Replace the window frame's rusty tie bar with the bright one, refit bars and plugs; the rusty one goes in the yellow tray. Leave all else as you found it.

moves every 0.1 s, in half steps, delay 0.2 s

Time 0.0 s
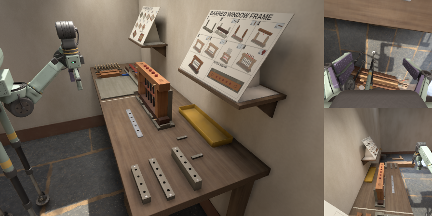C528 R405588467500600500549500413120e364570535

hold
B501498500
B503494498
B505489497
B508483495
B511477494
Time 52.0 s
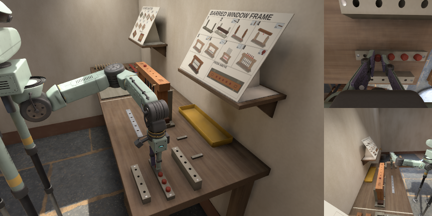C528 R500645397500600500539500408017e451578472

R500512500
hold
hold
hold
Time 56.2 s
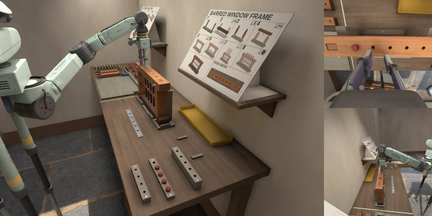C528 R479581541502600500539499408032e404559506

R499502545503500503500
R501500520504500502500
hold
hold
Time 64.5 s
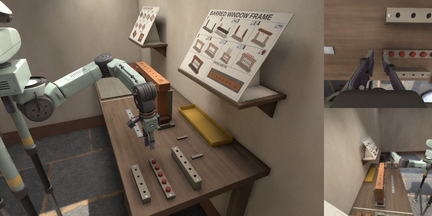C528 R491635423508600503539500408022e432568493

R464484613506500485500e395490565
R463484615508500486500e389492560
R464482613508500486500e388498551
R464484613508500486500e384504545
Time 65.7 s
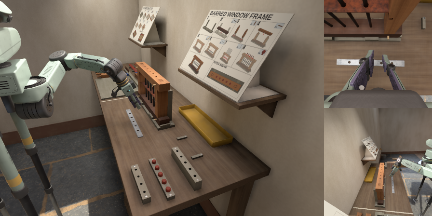C528 R470624494544588518538500408022e359575517

R497488581517500464500e417560487
R501488572516500461500e424564484
R502488568516500461500
R502488568516500461500
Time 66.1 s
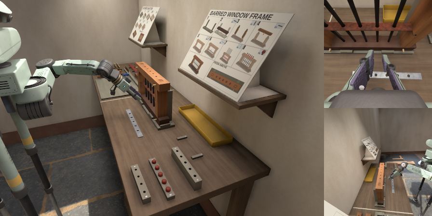C528 R469621511565571527538500408022e342586514

R503490566515500463500
R503488571516498461500
R502488568516498461500e467592471
R503488566516500461500
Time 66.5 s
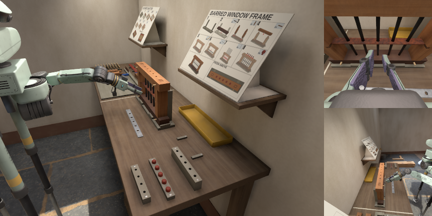C528 R470619525581548534539500408022e331604510

R502488568516500461500
R502488568515500463500
R500490567515500463500
R500490556514500467500
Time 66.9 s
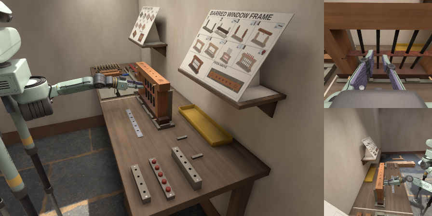C528 R470616539590521538538500408022e327622503

R499494543511498474500
R499496530507498483500
hold
hold
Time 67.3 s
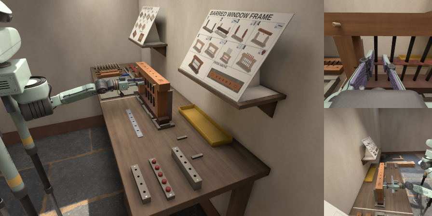C528 R470615549592501539539500408022e329634499

hold
R513500505
R524500510
R532500511
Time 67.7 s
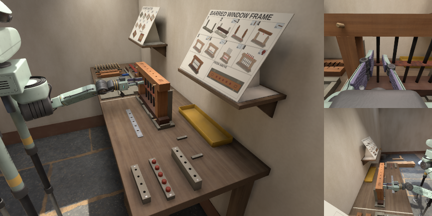C528 R471614549592500539539500408022e330635499

R526500511
R517500507
hold
hold
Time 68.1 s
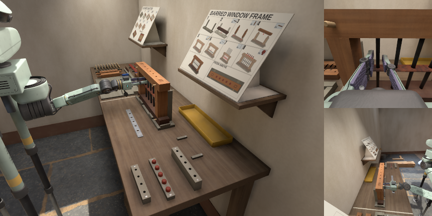C528 R476614551592500539539500408022e335635502

R500500500500500500478
hold
hold
hold
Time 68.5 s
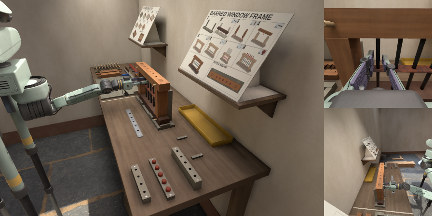C528 R476614551592500539539500408015e336636502

hold
hold
hold
hold
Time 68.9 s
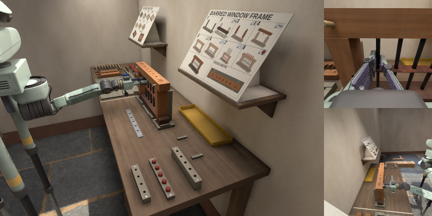C528 R476614551592500539539500408009e336636502

hold
hold
R500492500
R500484500
R500474500
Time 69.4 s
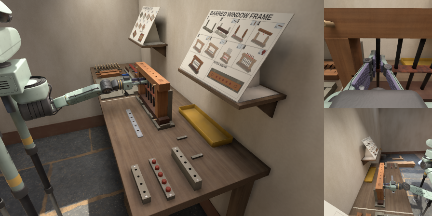C528 R476614551592500539539500408009e336635502

R500470500
R500472500
R501480498
R498488499499500502500
